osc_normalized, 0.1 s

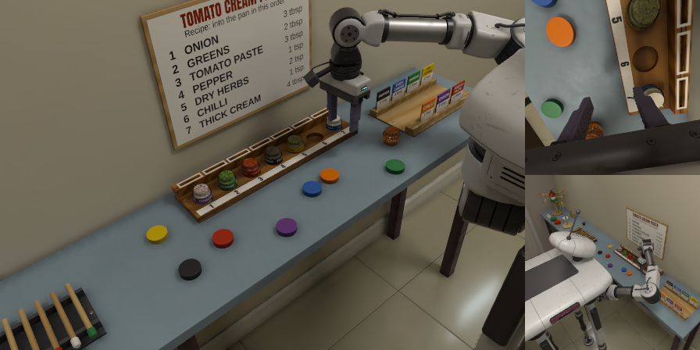R 635 -36 801, 0 0 -100, 100 1 0, 58. Base. Camera 16 618 1379, 65 -43 -63, -61 -79 -8

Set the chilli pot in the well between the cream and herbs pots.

[-0.073, -0.114, -0.008, 0.000, 0.000, 0.000, -0.06, 0.000, 0.000, 0.000]
